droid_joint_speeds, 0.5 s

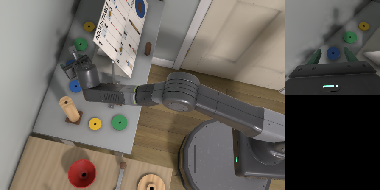R joints 10 83 33 -50 37 -106, 891 -294 65, 46 -55 -69, -77 -64 0, 76. Torso joints 413. Camera 634 228 1132, -5 -35 -94, -99 -7 8

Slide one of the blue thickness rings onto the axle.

[0.02, 0.18, -0.19, 0.01, -0.01, -0.02, 0.31, 0.000]
